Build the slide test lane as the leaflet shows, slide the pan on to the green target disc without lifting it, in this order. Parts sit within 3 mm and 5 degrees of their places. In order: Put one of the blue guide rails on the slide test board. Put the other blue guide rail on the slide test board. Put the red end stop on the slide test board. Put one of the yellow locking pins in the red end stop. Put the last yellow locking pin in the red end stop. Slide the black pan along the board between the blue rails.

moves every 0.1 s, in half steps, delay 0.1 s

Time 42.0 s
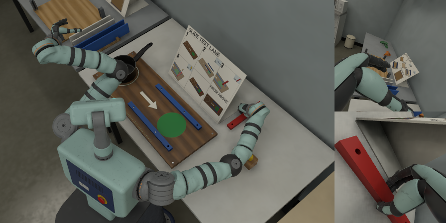C556 R568854480524596517440500580026t513520604i520558606m506559605e537812392 L386725510567531567572492431080t513510603i518411604m503411605e427757475

Rt500506499i500497499m500499499
Rt501509498i499496499m500498499
hold
Rt501509498i499495499m500496499
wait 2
R498488499
R497476497
R497456495
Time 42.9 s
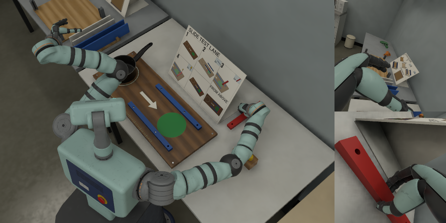C556 R568853480523596517440500580026t513520604i520558606m506559605e537811392 L386725511567531567572492431080t513510603i518411604m503411605e427757475

R496442491
R489442472e514490474
R482448451
R469464427500500502500
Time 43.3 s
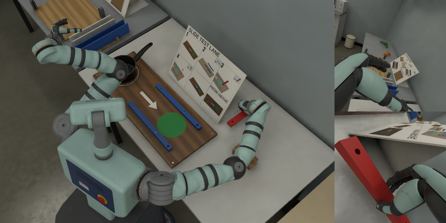C556 R566841474524595517441500580026t513520604i520558606m506559605e541808384 L386725511567531567572492431080t513510603i518411604m503411605e427757475

R452480409
R432488408
R416492418
R399496435499498502500
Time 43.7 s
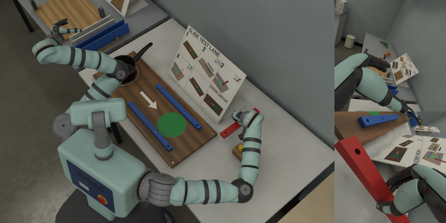C556 R553838455524595518441500581026t513520604i520558606m506559605e544810360 L386725510567531567572492431080t513510603i518411604m503411605e427757475

R389498452
R383500468
R377500479
R376500492
